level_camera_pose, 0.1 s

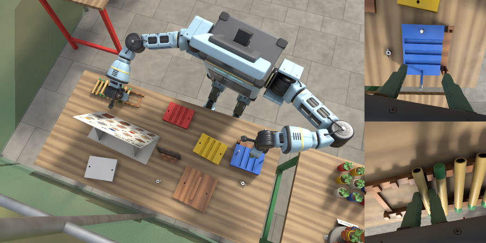R -418 1510 711, 12 94 32, -94 0 35, 14. L 332 1316 302, -1 100 0, 53 1 85, 62. Base. Camera 1540, -3 94 33, 100 3 0
R396877428512594532406500535014 L583829326499600500553501585062 B500500500

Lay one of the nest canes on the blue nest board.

R396877428512594532406500535000
